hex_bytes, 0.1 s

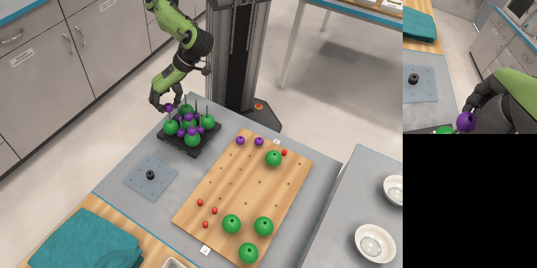R -103 706 666, 1 100 -4, -95 0 -30, 23, tips 15 28 124, 23 67 125, 6 66 124, -10 43 56. Base. Camera 843, 0 79 62, 100 0 0

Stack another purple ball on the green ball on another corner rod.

7FD8008208067FE7CDE91800800800800800800800800800800800800800800800
